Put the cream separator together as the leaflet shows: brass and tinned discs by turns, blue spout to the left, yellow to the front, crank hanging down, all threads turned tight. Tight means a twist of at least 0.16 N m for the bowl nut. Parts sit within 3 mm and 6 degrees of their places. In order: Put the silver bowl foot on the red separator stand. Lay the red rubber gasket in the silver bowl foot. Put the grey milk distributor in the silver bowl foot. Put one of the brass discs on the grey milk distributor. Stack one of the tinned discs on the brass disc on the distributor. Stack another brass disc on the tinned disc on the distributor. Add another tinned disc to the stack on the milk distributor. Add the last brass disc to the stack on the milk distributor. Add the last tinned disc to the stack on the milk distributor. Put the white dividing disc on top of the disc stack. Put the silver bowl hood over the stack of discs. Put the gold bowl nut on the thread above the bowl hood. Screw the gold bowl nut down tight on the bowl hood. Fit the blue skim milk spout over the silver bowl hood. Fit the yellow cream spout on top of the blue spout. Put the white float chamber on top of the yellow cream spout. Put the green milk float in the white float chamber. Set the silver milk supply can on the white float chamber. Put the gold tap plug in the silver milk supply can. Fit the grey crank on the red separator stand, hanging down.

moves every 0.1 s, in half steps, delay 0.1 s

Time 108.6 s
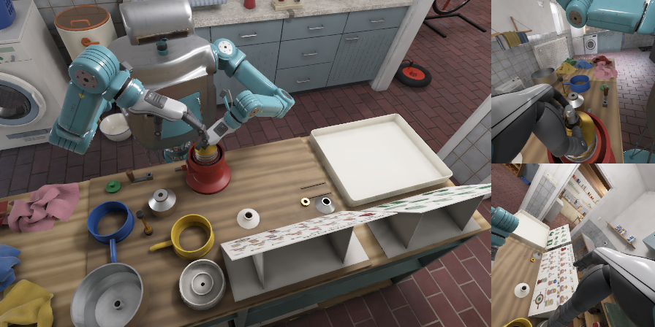C552 R465625363517598498597483485096t515488623i521606624m504606625e392639377 L468691418458586527555500584018t516476607i517431608m507455563e540688472

Lt501501500i500499500
Lt500502500
Lt500503500i500498500
Lt499506500i499493499m500501504
Lt500504500i499494499m500501506
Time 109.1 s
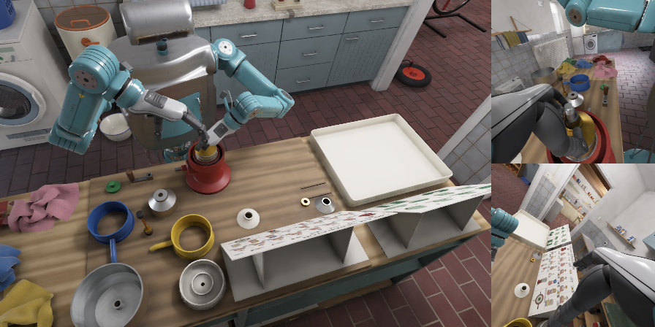C552 R465625363517598498597483485096t515488623i521606624m504606625e392639377 L468692418458586527555500584022t516479607i517429608m507455563e540689473

Lm500500506
Li500499500m500500506
Lm500501505
Lm500501504
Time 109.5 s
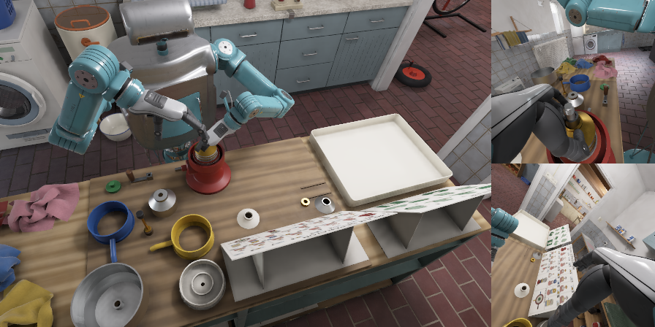C552 R465625363517598498597483485096t515488623i521606624m504606625e392639377 L468692418458586527555500584027t516482607i516424608m507456570e540689473

hold
Lm500500503
hold
L500490500m499500502
L500468500
L500444500
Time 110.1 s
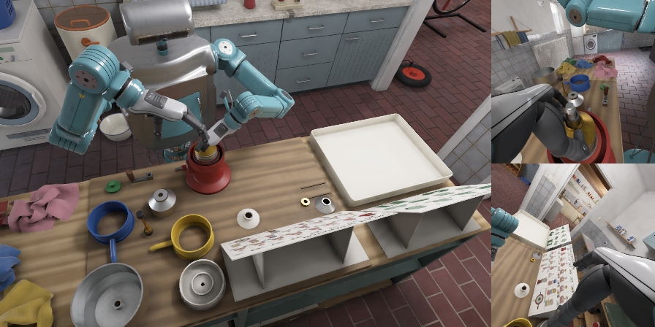C552 R465625363517598498597483485096t515488623i521606624m504606625e392639377 L468692418458586527555500584027t516482607i516424608m506457575e540689473

L500426500
L504432500m501500499
L511452496500498500500
L528486493500492500500
